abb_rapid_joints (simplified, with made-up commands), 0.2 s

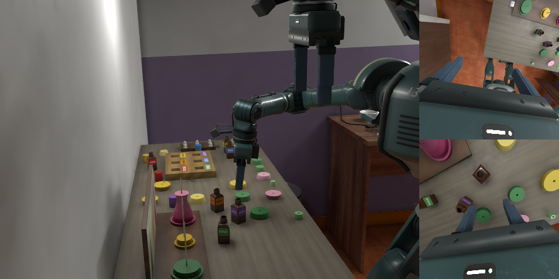R joints 67 59 -70 113 73 -91 -119, 443 -269 93, 12 -3 -99, -17 -99 1, 60. L joints 144 42 -108 90 -50 109 -131, 394 222 435, 0 0 -100, 0 -100 0, 110. Torso joints 366. Base. Camera 612 898 554, -7 -96 -27, -100 9 -4
T_ROB_R: MoveAbsJ [67.2,59.0,-70.0,112.8,72.9,-91.3,-119.4], v10, fine, tool0;
T_ROB_R: g_MoveTo 59.8;
T_ROB_L: MoveAbsJ [143.8,42.0,-108.2,90.4,-50.4,108.9,-131.3], v10, fine, tool0;
T_ROB_L: g_MoveTo 110.0;
Set_torso [365.7];
Set_base [0.0,0.0,0.0];

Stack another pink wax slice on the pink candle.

T_ROB_R: MoveAbsJ [64.2,68.0,-69.2,119.0,77.0,-89.6,-124.8], v300, fine, tool0;
Set_base [-0.1,-0.1,0.0];
